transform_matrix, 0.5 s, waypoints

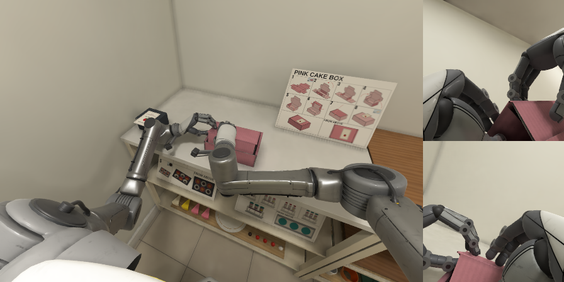R 603 217 977, 53 35 -77, 82 2 57, 40, tips 14 22 134, 25 79 136, 6 79 136, -11 80 131. L 647 268 964, 37 -86 -35, -29 25 -92, 12, tips 17 -39 132, 24 -67 135, 7 -67 134, -11 -64 131. Base. Head 25 43. Camera 131 37 1429, 66 30 -69, 42 -91 0
right matrix: -0.215 0.820 0.530 0.603 0.935 0.016 0.354 0.217 0.282 0.572 -0.771 0.977; gripper: 0.040; thumb: 0.014 0.022 0.134; index: 0.025 0.079 0.136; middle: 0.006 0.079 0.136; ring: -0.011 0.080 0.131
left matrix: -0.881 -0.290 0.373 0.647 -0.446 0.252 -0.859 0.268 0.155 -0.923 -0.351 0.964; gripper: 0.012; thumb: 0.017 -0.039 0.132; index: 0.024 -0.067 0.135; middle: 0.007 -0.067 0.134; ring: -0.011 -0.064 0.131
base: 0.000 0.000 0.000
head: 0.428 0.754

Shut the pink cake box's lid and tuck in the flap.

right matrix: -0.215 0.821 0.530 0.603 0.935 0.016 0.354 0.217 0.282 0.571 -0.771 0.977; gripper: 0.041; ring: -0.012 0.079 0.131
left matrix: -0.881 -0.290 0.373 0.638 -0.446 0.252 -0.859 0.290 0.155 -0.923 -0.351 0.968; gripper: 0.006; thumb: 0.018 -0.042 0.131; index: 0.024 -0.065 0.134
head: 0.426 0.755
